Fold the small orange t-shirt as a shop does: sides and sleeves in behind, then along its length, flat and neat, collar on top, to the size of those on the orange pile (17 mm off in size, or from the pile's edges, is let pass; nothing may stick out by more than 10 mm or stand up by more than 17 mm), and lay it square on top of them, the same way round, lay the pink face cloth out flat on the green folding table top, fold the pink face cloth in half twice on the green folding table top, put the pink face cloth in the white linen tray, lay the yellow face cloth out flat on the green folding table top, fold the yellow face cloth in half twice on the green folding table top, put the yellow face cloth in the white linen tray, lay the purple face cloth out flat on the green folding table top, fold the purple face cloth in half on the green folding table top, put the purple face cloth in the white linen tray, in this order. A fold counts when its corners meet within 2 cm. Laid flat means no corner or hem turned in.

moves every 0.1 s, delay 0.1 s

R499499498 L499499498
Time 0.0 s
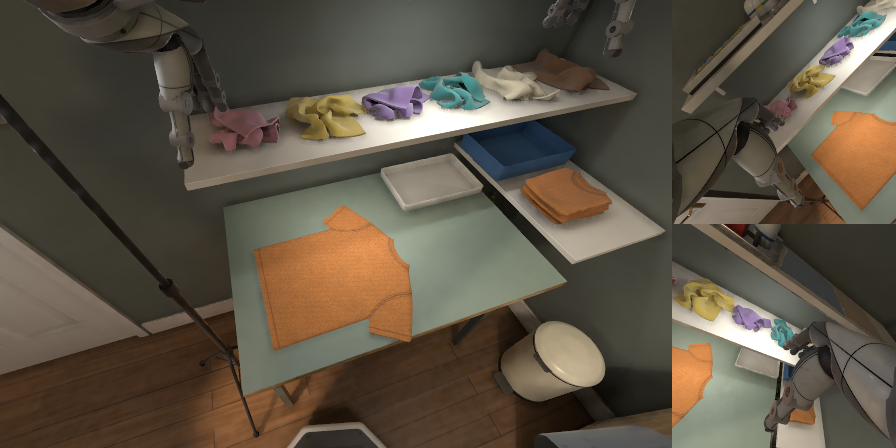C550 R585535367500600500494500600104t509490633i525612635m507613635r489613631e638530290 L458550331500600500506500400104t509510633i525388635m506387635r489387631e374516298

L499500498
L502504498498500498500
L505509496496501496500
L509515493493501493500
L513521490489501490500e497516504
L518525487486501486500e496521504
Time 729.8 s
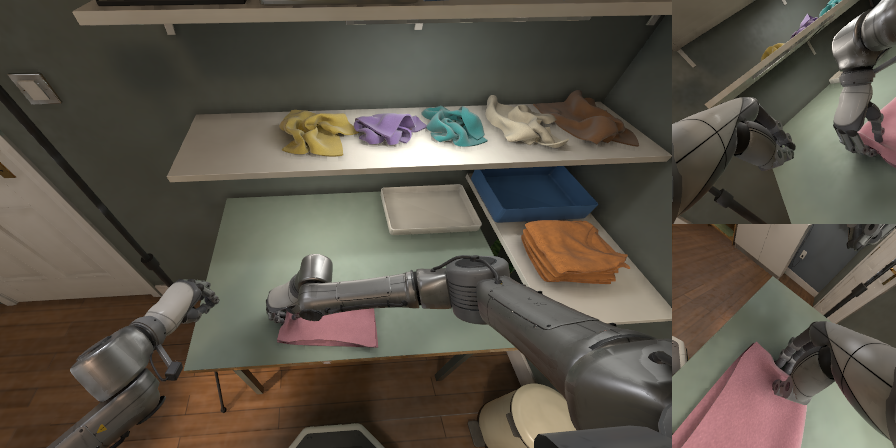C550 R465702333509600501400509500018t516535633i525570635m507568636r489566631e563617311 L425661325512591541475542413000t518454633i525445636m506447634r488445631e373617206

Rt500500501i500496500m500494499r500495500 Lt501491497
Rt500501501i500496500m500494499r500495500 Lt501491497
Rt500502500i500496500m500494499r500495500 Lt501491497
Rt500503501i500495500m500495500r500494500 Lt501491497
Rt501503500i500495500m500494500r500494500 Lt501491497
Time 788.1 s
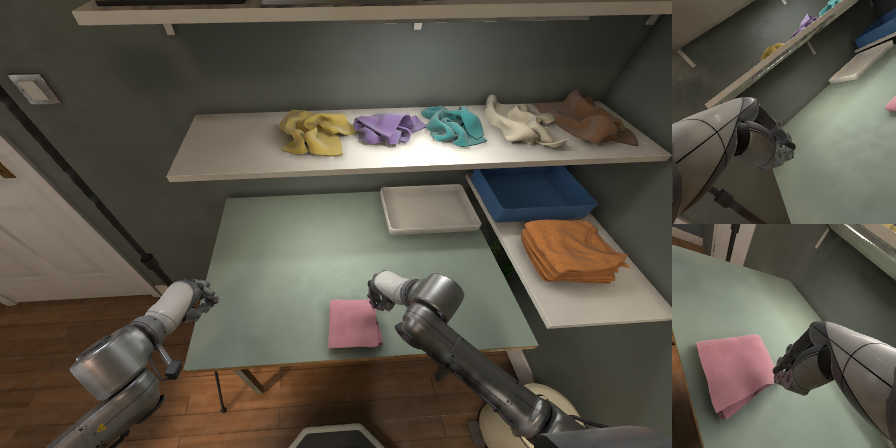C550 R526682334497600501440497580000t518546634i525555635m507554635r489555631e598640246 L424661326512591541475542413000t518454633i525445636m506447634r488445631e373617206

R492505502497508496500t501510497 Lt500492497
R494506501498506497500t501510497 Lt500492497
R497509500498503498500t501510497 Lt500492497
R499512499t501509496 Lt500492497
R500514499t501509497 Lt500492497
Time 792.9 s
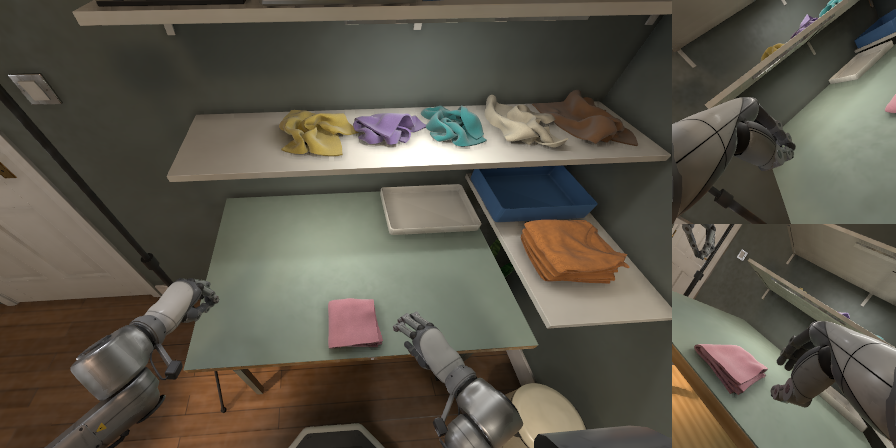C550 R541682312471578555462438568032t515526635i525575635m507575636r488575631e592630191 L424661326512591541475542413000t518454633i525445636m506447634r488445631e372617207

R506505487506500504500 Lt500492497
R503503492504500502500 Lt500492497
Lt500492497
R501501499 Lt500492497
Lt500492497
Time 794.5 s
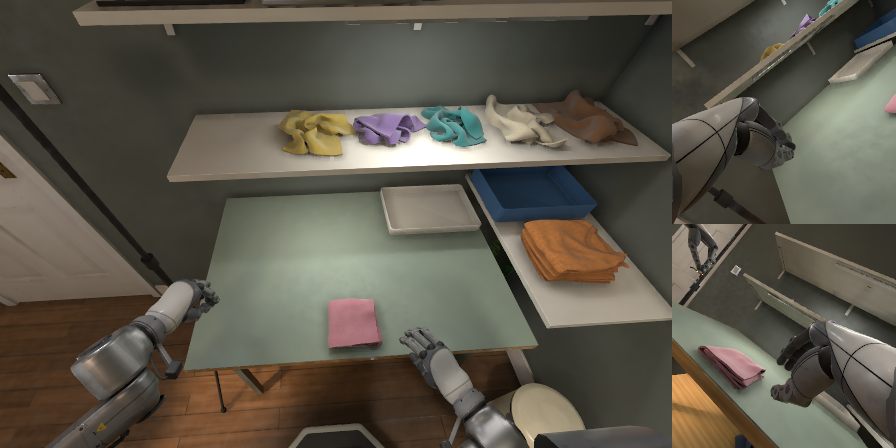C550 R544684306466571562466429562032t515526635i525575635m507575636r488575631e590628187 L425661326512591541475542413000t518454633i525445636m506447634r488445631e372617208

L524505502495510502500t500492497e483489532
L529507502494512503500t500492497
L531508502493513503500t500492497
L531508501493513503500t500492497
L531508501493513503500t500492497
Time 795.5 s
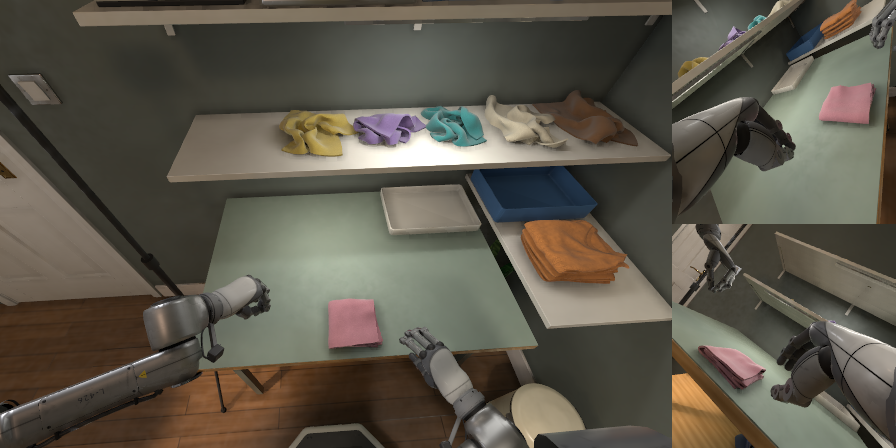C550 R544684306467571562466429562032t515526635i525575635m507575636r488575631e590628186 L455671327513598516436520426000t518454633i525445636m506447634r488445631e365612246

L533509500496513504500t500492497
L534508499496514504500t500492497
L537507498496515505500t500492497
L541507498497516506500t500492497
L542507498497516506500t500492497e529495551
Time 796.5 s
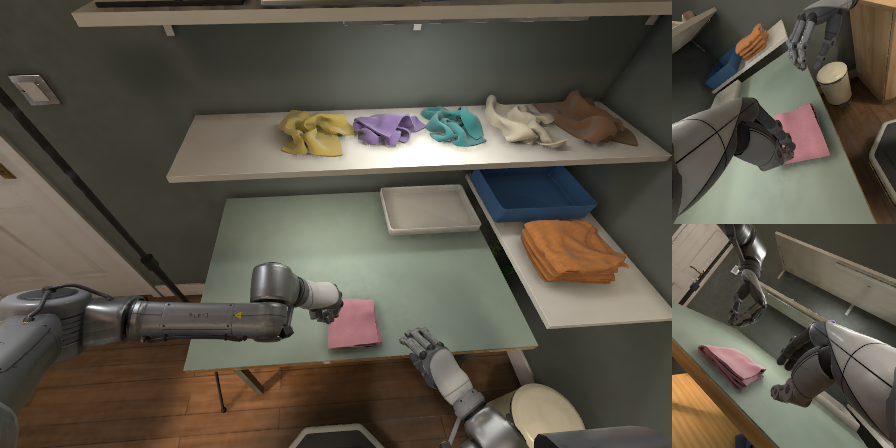C550 R544684306467571562466429562032t515526635i525575635m507575636r488575631e590628186 L494682324496600499405496470000t518454633i525445636m506447634r488445631e390610293

L509518498499504501500t500492497
L503519499t500492497
L500519499t500492497
L499517499t500492497
L499515499t500492497
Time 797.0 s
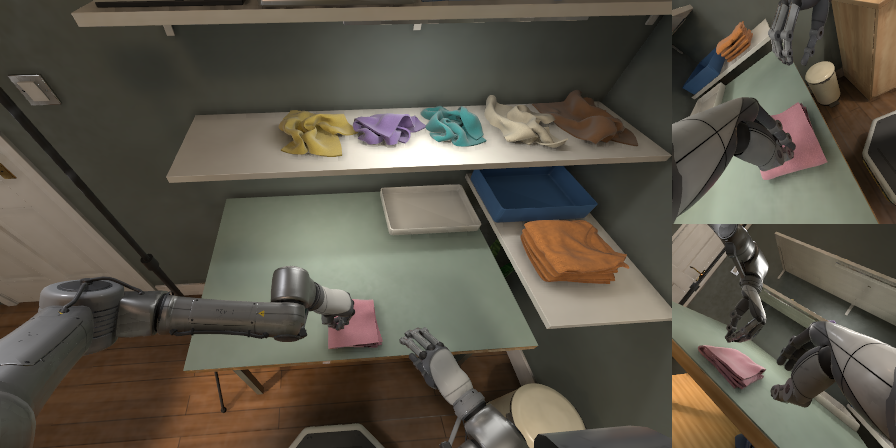C550 R544684306466571562466429562032t515526635i525575635m507575636r488575631e590628186 L499692324493600498403493477000t518454633i525445636m506447634r488445631e398613296

L500514499t500492497
L500511499t500492497
L500508499t500492497
L500506499t500492497i498509497m500503499r500504500
L500504499t500491497
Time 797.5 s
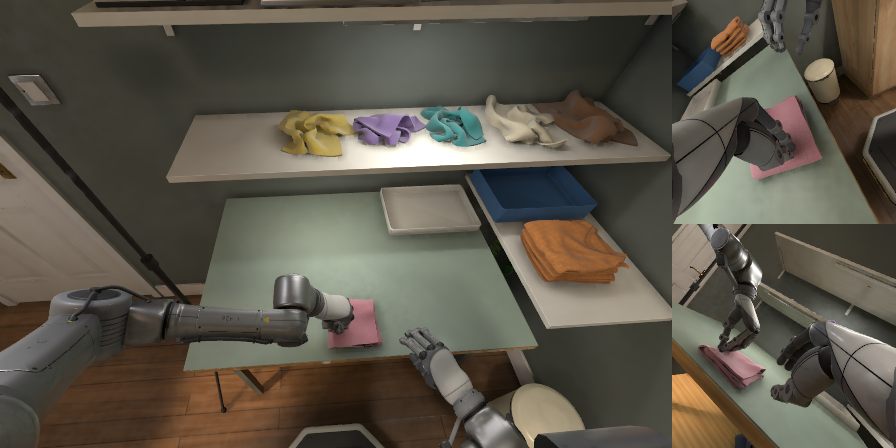C550 R544684306466571562466429562032t515526635i525575635m507575636r488575631e590628186 L499699324493600498403493477000t518454633i525445636m506447634r488445631e400616294

Lt501491497
Lt501491497
L499500497t501491496
L499500494t501491496
L500500491t501491497
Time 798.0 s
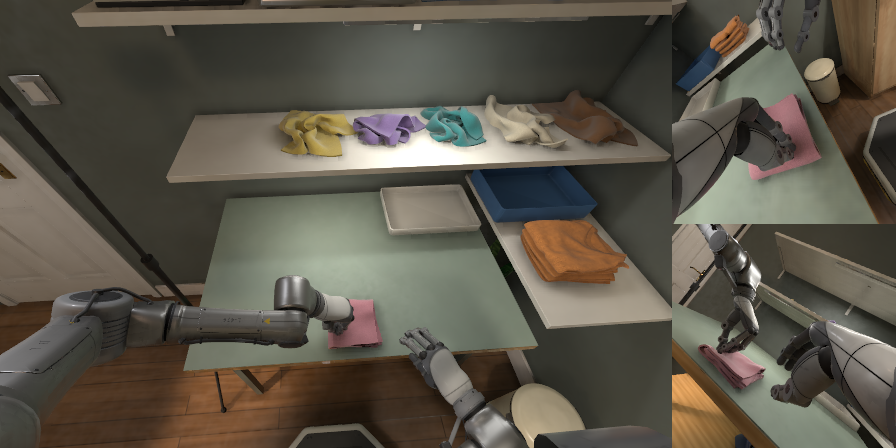C550 R544684306466571562466429562032t515526635i525575635m507575636r488575631e590628186 L499700324494600498403493477000t518454634i526446636m506449634r488449631e400616294

L500500489t501491497
L500500488t501490497
L501500489t501490497
L501500493t501490497
Lt501490497
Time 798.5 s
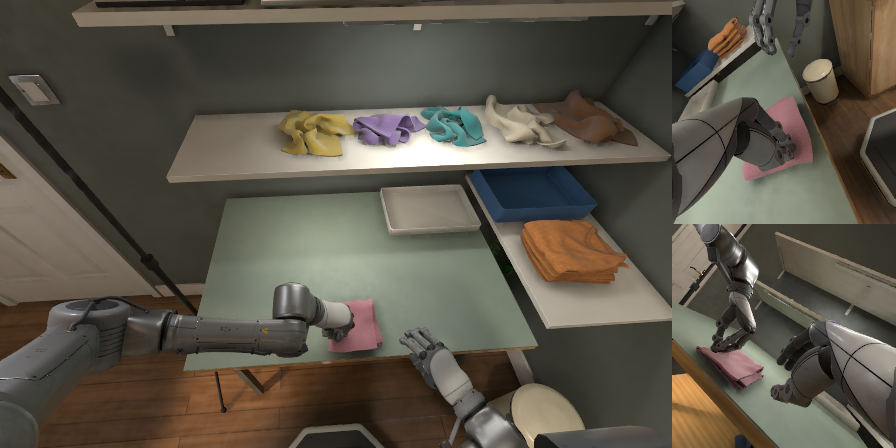C550 R544684306466571562466429562032t515526635i525575635m507575636r488575631e590628186 L499700319494600498403493477000t518455634i526446635m506449634r488449631e399619291

Lt501491496
Lt501490496
Lt501490496
L500500501t501490497
L500500504t501490497
L501500507t501490497
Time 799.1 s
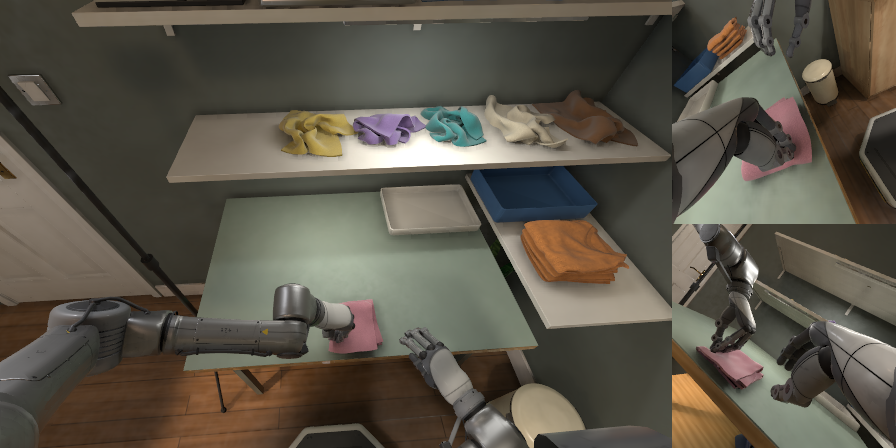C550 R544684306466571562466429562032t515526635i525575635m507575636r488575631e590628186 L499700320494600498403493477000t518454634i526446635m506449634r488449631e399619291

L501500508t501490496
L501500508t501491496
L501500506t501491496
L500500504t501491497
Lt501490497
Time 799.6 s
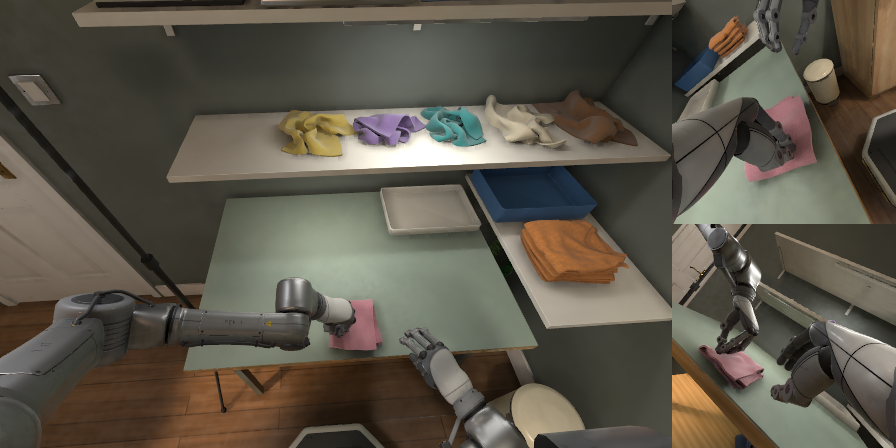C550 R544684306466571562466429562032t515526635i525575635m507575636r488575631e590628186 L500700323494600498403493477000t518455633i526446635m506449634r488449631e401617293

Lt501490497
Lt501490497
Lt501490497
Lt501490496
L499497500t501490496
L499486500t501491496
L499476500t501491497
L500470499t501491497
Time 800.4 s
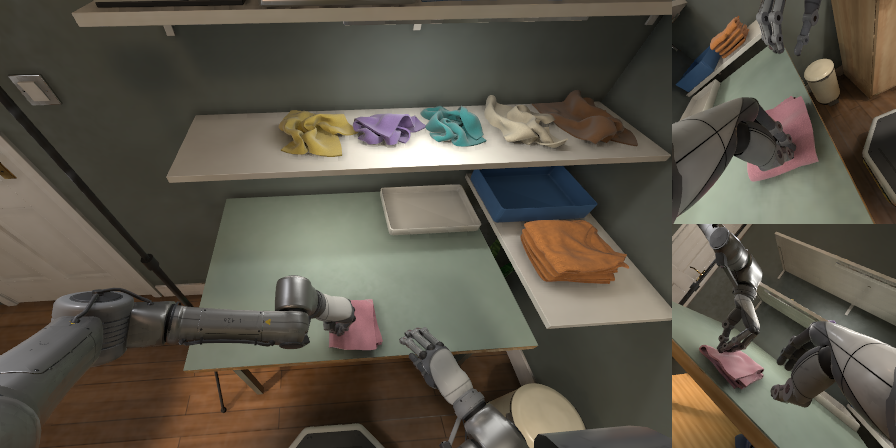C550 R544684306466571562466429562032t515526635i525575635m507575636r488575631e590628186 L500697324494600498403493477000t518454634i526446636m506449634r488449631e400616294

L498468499500499500500t501491497e490485510
L493473500501497499500t501490496
L487478500501494497500t501491497i498506498m500500499r500496500
L480482500502491495500t501491497
L473485500503489494500t501491497i497506497
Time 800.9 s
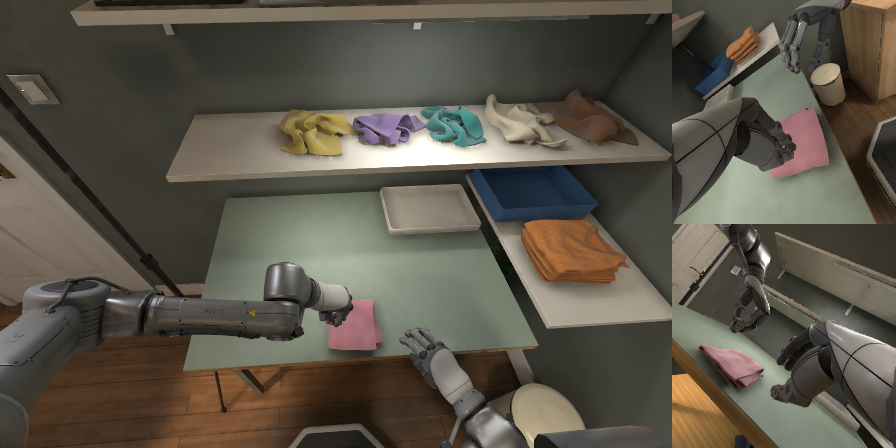C550 R544684306466571562466429562032t515526635i525575635m507575636r488575631e590628186 L498683324495600499404495473000t518454634i526446636m506449634r488449631e392610294

L468487501503486493500t501491497m500501500
L466489501504484492500t501491497i498506497
L465490501505484492500t501490497
L465489501505484492500t501491497i499505498
L466489501504485493500t501492497i499504498m500499500
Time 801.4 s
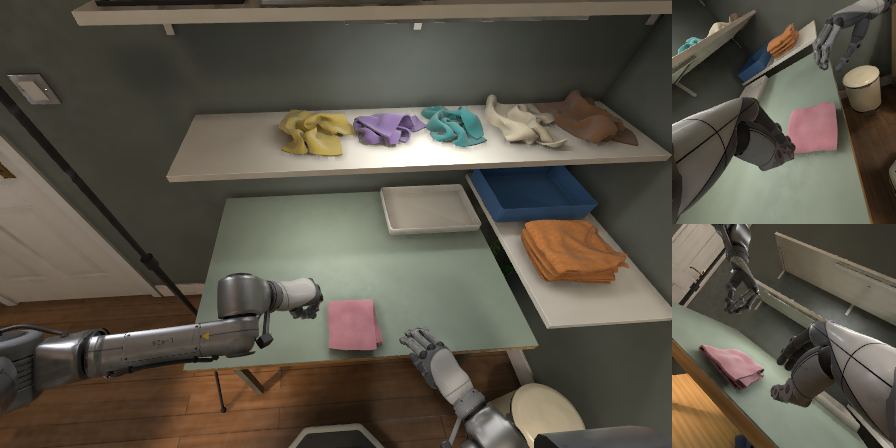C550 R544684306466571562466429562032t515526635i525575635m507575636r488575631e590628186 L481675325509599506415511448000t518455634i525447635m506448634r488445631e376613273

L468489501505486493500t501493497
L471488502505487494500t501492497m500500499
L472488502505488495500t501489497i499505498m500501500
L473488502506488495500t501489497m500501500
L473488502507488495500t501489497
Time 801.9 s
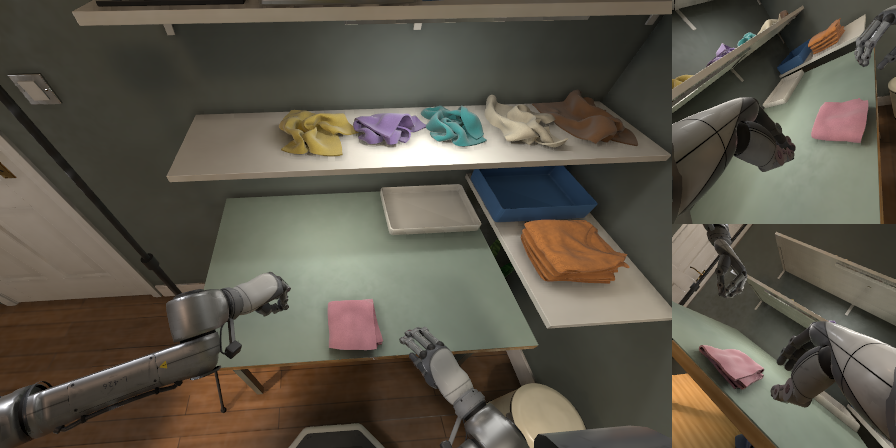C550 R544684306466571562466429562032t515526635i525575635m507575636r488575631e590628186 L466668327518597517432524431000t518455634i525447635m506448634r488445631e368615250

L473488502507488496500t500495498i499502499m500499500
L474488502507488496500t500496498i499501499
L474488503507488496500t500495498i499502499
L475489503507488497500t501489497i499505498m500501500
L477490502507488497500t501488496
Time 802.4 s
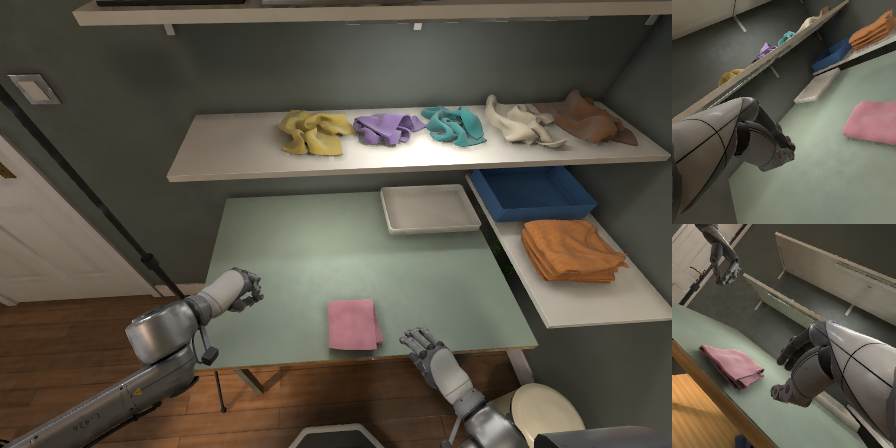C550 R544684306466571562466429562032t515526635i525575635m507575636r488575631e590628187 L449660330521592534453540421000t517456634i524447635m506447634r488445631e369618229

L480492502507490498500t501489497
L485494502505492498500t500494498i499502499m500499500
L490496501504494499500t500495498
L495498500
Lt501491497i499504498m500501500
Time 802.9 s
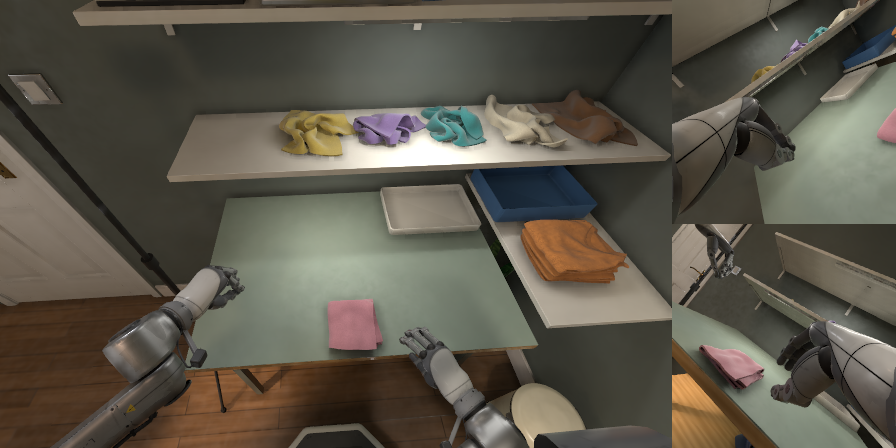C550 R544684306466571562466429562032t515526635i525575635m507575636r488575631e590628187 L439656332519587546468549419000t517456634i525447635m506447634r488445631e376623215

L500500500500500500500t501488496i499505498
Lt501488496m500502499
L501500499t501490497i499504498m500501499
L501500499t501491497i499503498
Lt501491497
Lt501491497
Lt501491497
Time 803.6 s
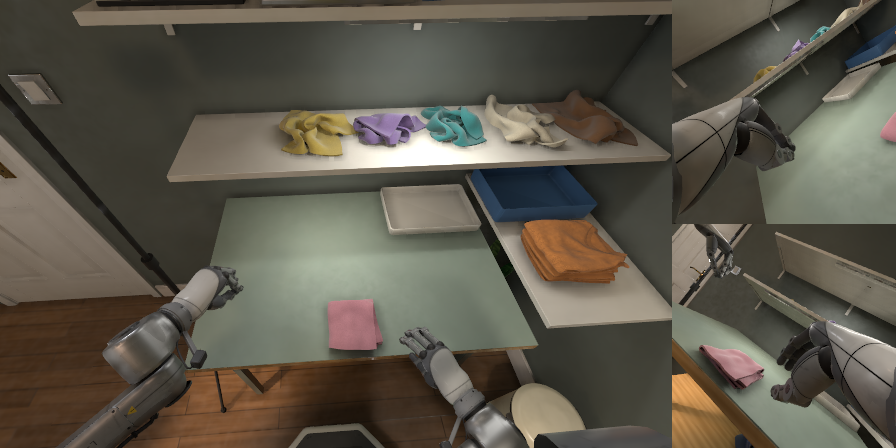C550 R544684306466571562466429562032t515526635i525575635m507575636r488575631e590628187 L439656332518587546468550419000t517456634i525447635m506447634r488445631e377624214

Lt501490497
Lt501490497
Lt501491497
Lt501492497
Lt501492497
Lt501491497
Lt501489497i499504498
Lt501489497i499504498
Lt501491497
Lt501494498i499502499m500500501
Lt501494498
Lt501493498
Lt501493498
Lt501493498i500502499
Lt501493498
Lt501494498
Rt501503499m500499499r500499500 Lt500495498i500501499m500499499
R498498503498500499500t501507500i500497501m500495500r500496500
R494495508495500498500t501506500i500496500r500495500 Lt501493498i499502499m500500499
R490493514492500496500t501504500i500495500m500495500r500495500 Lt501489497i499504498m500501500
R487492518489500494500t501505500i500494500m500494500r500495500 Lt501488496m500502500
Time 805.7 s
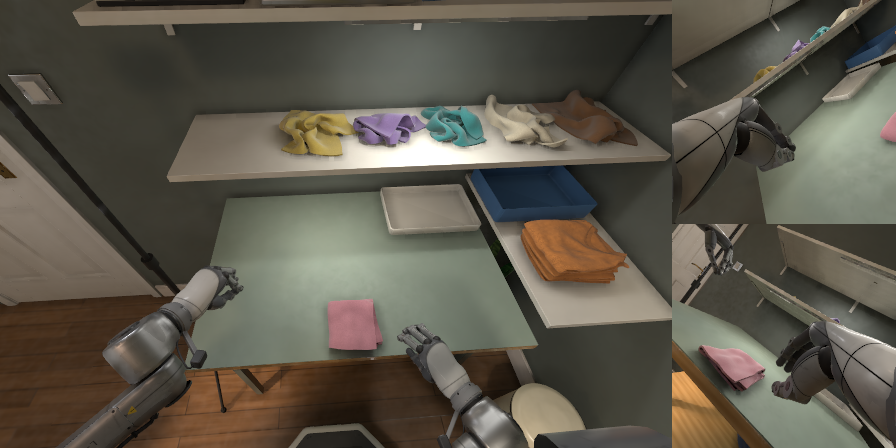C550 R543683308468573560465432564024t515532634i525572636m507571636r488572631e591628188 L439656332518587546468550419000t517456634i525447635m506447634r488445631e377624215

R486492520488500493500i500495500m500495500r500495500 Lt501491497i499503498m500501500
R487492519487500494500t501504500i500494500m500495500r500495500 Lt500495498i499501499m500500501
R486494518487500494500t501504500i500494500m500494500r500495500 Lm500499500
R486496517488500493500t501504500i500494500m500495500r500495500 Lt501492498i499502499m500500499
R486497516488500493500t501504500i500494500m500494500r500495500 Lt501490497i499503498m500501499
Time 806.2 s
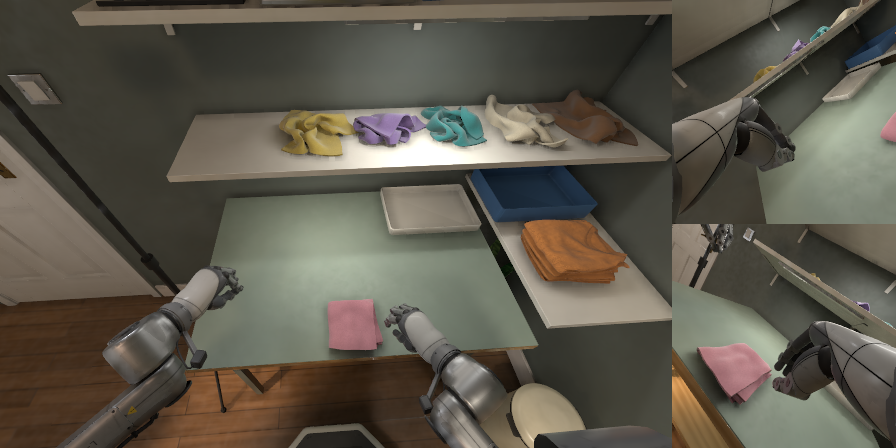C550 R535680318477588541458453578009t516538634i525564636m507563636r488564631e593634200 L439656332518587546468550419000t517456634i525447635m506447635r488445631e377624214

R485497516487499493500t501504500i500494500m500494500r500495500 Lt501489496i499504498
R484500517485500492500t501504500i500495500r500495500 Lt501491497i499503498
R484501518484500491500t501504500r500496500e496512555 Lt501491497
R483503517484500491500t500504499i499496499m499498499 Lt501490497i499504498
R484504515485500492500t501508497i498494497m499497498 Lt501490497
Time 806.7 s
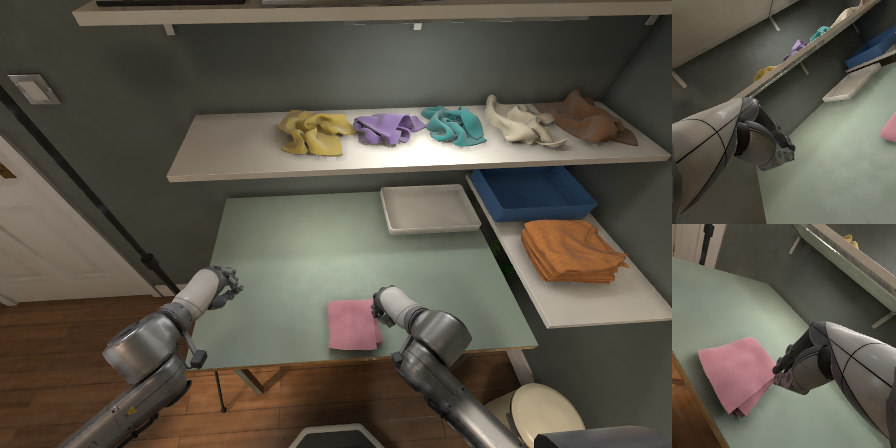C550 R527681327493599513453485587000t517544635i525556636m507555636r489556632e593641225 L439656332518587546468550419000t517456634i524447635m506447634r488445631e377624214

R487505512487499493500t501509496i498494497 Lt501490497
R490507509490499494500t501511496i499493497m500497499 Lt501491497i499503498
R493510505494500497500t501511496 Lt501492497
R497513502497500499500t501510497 Lt501492497
R500515500t501510497 Lt501490497
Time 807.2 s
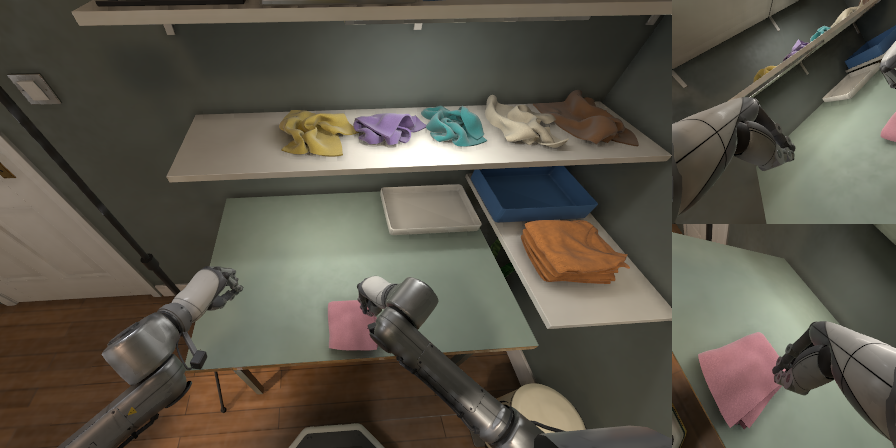C550 R521686331503600494452506587000t518546633i526555636m506554635r489555631e586644244 L439656332518587546468550419000t517456634i524447635m506447634r488445631e377624214

R501515499t501510497 Lt501489496i499504498
R501516499t501510497 Lt501489496
R500517499t501509497 Lt501490497
R501515499t501508497i498494498 Lt501489497
R501512499t501509496i497492497m500496498r500496500 Lt501489497
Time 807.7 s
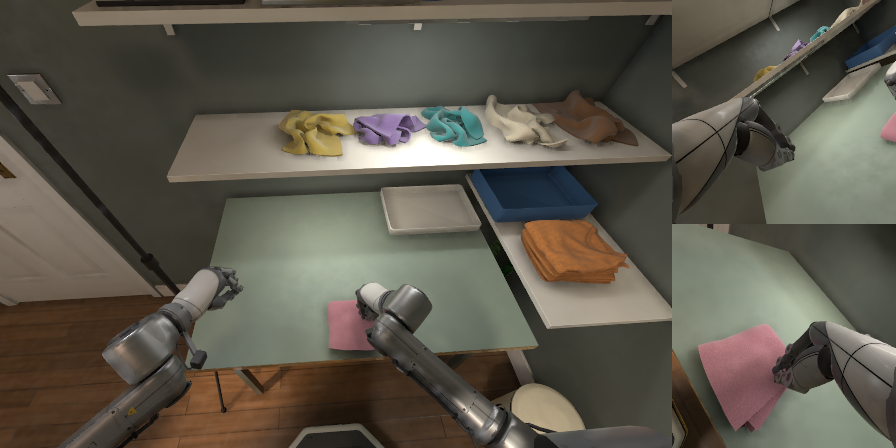C550 R521695332503600493452507587000t518546634i526555636m506554635r489555631e585645244 L439656332518587546468550419000t517456634i524447635m506447634r488445631e377624214

R501509499t501509496 Lt501491497i500503498
R501506499t501510496 Lt501493497i500502499
R501503500t501510497 Lt501493498m500500501
R502502501t501510497 Lt501492498m500501500
R503501504t501510496m500498499 Lt501492498i499503499
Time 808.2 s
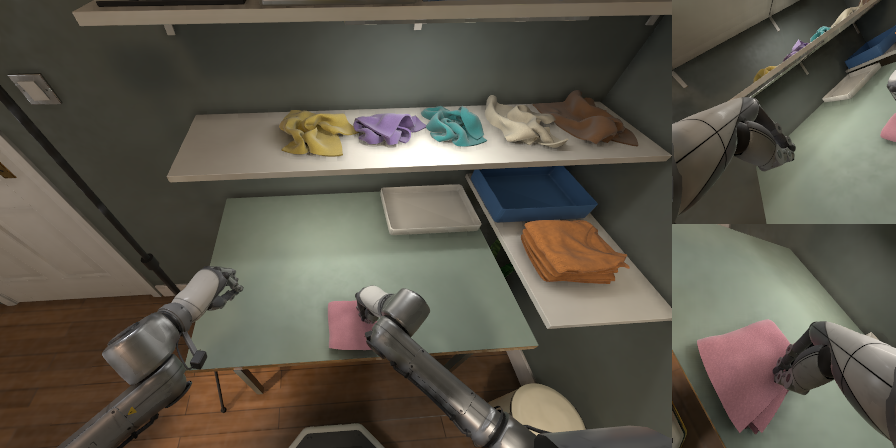C550 R521699332503600494452507587000t518546634i525555636m507553634r489551631e584645243 L439656332518587546468550419000t517456634i525447635m506447635r488445631e377624214

R504501506t501510496 Lt500495499i500500499m500499500
R505501507t501510496 Lt500496498
R505500507t501510496
R504500507t501510496 Lt501495498
R504500507t501510496 Lt501490497i499503498m500502499
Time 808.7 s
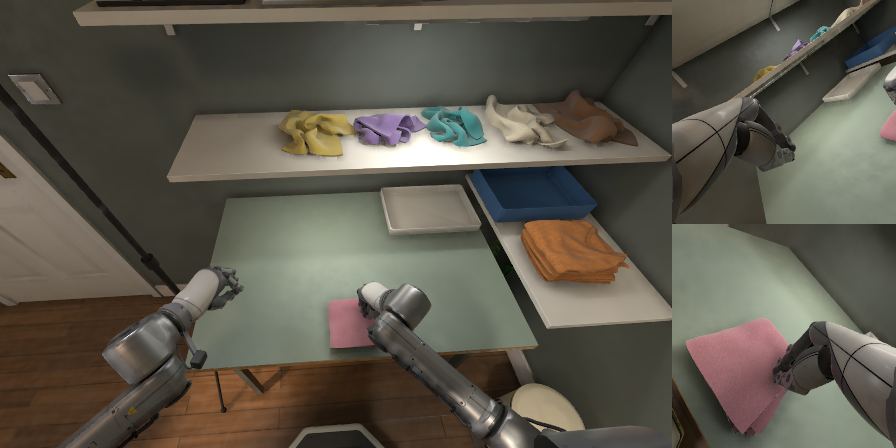C550 R522699335503600494452507587000t518546634i525555636m507552634r489551631e585645246 L439656332518587546468550419000t517457634i525447635m506446635r488445631e377624214

Rt501510497 Lt501489496i499504498
R502501502t501510497 Lt501490497i499503498
Rt501510497 Lt501491497
R501501500t501510496 Lt501491497
Rt501510496 Lt501491497m500501500
Rt501510496 Lt501490497
Rt501510497 Lt501491497
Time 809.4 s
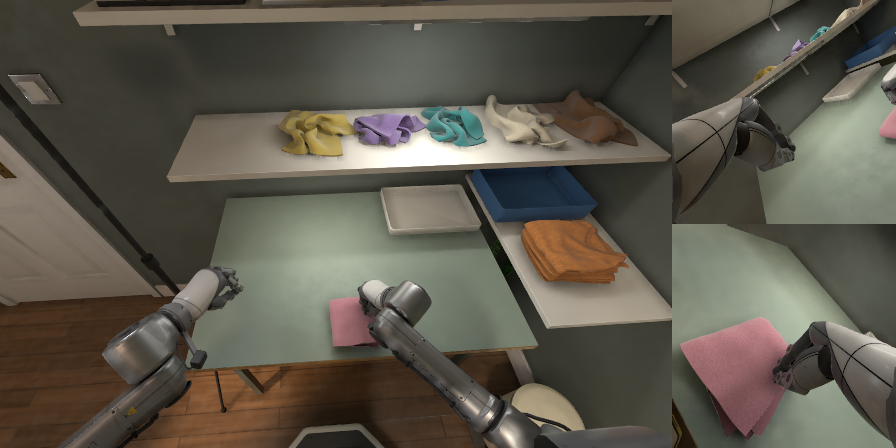C550 R523700337503600494452507587000t518546634i525555635m507552634r489551631e585644248 L439656332518587546468550419000t517456634i525447635m506447634r488445631e377624214

Rt501510497 Lt501491498i499502499
Rt501510497 Lt501492498m500500499
Rt501510496 Lt501492498
Rt501510496 Lt501494498i500501499m500499500
Rt501510496 Lt501492497i500502499m500501500
Rt501510497 Lt501492497m500501500
Rt501510497 Lt501492498
Rt501510497 Lt501492498
Rt501510496 Lt501493498
Rt501510496 Lt500496498i500500499m500499500
Rt501510496
Rt501510497 Lt501493498i499501499m500501500
Rt501510497 Lt501489496i499503498m500502499
Rt501510497 Lt501488496
Rt501510496 Lt501490497
Rt501510496 Lt501490497
Rt501510496 Lt501490497m500501500
Rt501510496 Lt501491497i499502499
Rt501510497 Lt501492498
Rt501510497 Lt501492498m500501500
Rt501510497
R501501499t501510496 Lt501494498i500501499m500499500
R499500498t501510496 Lt501495499i500500499
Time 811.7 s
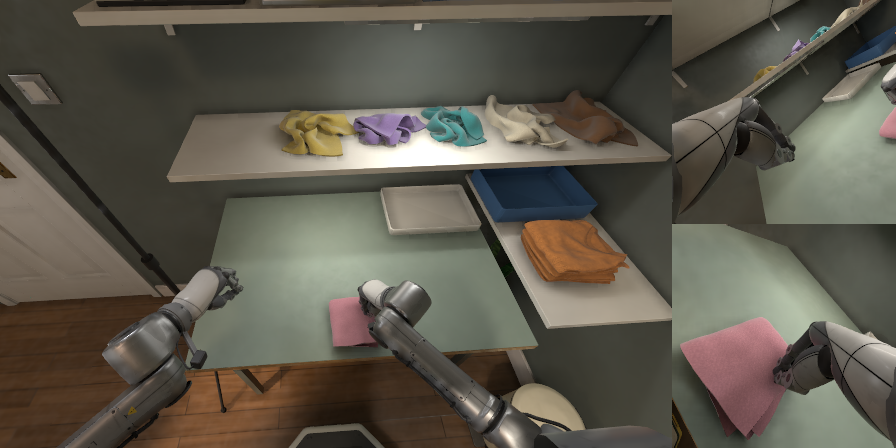C550 R523700337503600494452507587000t518545634i525554635m507552634r489551631e585644248 L439656332518587546468550419000t517457635i524447635m507447635r488445631e377624214

R498500496t501510496
R496501494t501510497 Lt501494498i500501499
R495501493t501510497 Lt501496498i500500499
R496500492t501510497
R496500493t501510496 Lt501493498i499501499m500501500
